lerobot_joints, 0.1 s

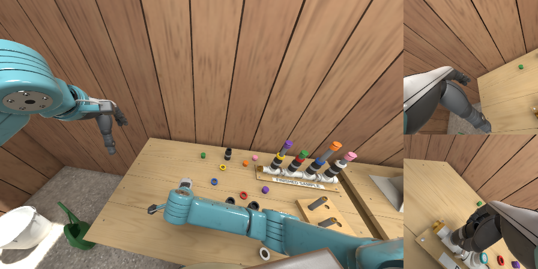R joints 27 4 -68 103 -13 -103 79, 369 10 127, 0 0 -100, 96 -26 0, 38, tips 15 20 124, 22 73 126, 3 72 126. L joints 79 41 -51 127 59 -109 67, 440 173 440, 0 0 -100, -100 0 0, 96, tips 15 12 123, 21 -106 124, 4 -106 125. Torso joints 399. Base. Camera 122 -14 701, 72 -13 -68, -17 -98 0
{"right_j1.pos": 27.5, "right_j2.pos": 4.4, "right_j3.pos": -68.1, "right_j4.pos": 103.1, "right_j5.pos": -13.4, "right_j6.pos": -102.6, "right_j7.pos": 78.9, "right_grip.pos": 40, "right_thumb_x.pos": 15.4, "right_thumb_y.pos": 19.8, "right_thumb_z.pos": 124.5, "right_index_x.pos": 21.5, "right_index_y.pos": 73.0, "right_index_z.pos": 125.8, "right_middle_x.pos": 3.2, "right_middle_y.pos": 72.5, "right_middle_z.pos": 125.7, "left_j1.pos": 78.8, "left_j2.pos": 41.4, "left_j3.pos": -51.5, "left_j4.pos": 126.6, "left_j5.pos": 58.9, "left_j6.pos": -109.5, "left_j7.pos": 66.7, "left_grip.pos": 100, "left_thumb_x.pos": 15.2, "left_thumb_y.pos": 12.0, "left_thumb_z.pos": 123.1, "left_index_x.pos": 21.2, "left_index_y.pos": -105.7, "left_index_z.pos": 124.2, "left_middle_x.pos": 4.1, "left_middle_y.pos": -106.2, "left_middle_z.pos": 125.3, "t1.pos": 399.0, "forward.pos": 0.0, "left.pos": 0.0, "turn_left.pos": 0.0}

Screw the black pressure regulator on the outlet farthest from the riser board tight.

{"right_j1.pos": 30.8, "right_j2.pos": 13.6, "right_j3.pos": -70.4, "right_j4.pos": 109.8, "right_j5.pos": -3.0, "right_j6.pos": -89.0, "right_j7.pos": 64.2, "right_grip.pos": 45, "right_thumb_x.pos": 15.4, "right_thumb_y.pos": 17.4, "right_thumb_z.pos": 124.5, "right_index_x.pos": 21.5, "right_index_y.pos": 76.0, "right_index_z.pos": 125.8, "right_middle_x.pos": 3.2, "right_middle_y.pos": 76.1, "right_middle_z.pos": 125.7, "left_j1.pos": 78.8, "left_j2.pos": 41.4, "left_j3.pos": -51.5, "left_j4.pos": 126.5, "left_j5.pos": 58.9, "left_j6.pos": -109.5, "left_j7.pos": 66.6, "left_grip.pos": 100, "left_thumb_x.pos": 15.2, "left_thumb_y.pos": 12.0, "left_thumb_z.pos": 123.1, "left_index_x.pos": 21.2, "left_index_y.pos": -105.7, "left_index_z.pos": 124.2, "left_middle_x.pos": 4.1, "left_middle_y.pos": -106.2, "left_middle_z.pos": 125.3, "t1.pos": 398.6, "forward.pos": -0.1, "left.pos": -0.1, "turn_left.pos": 0.0}
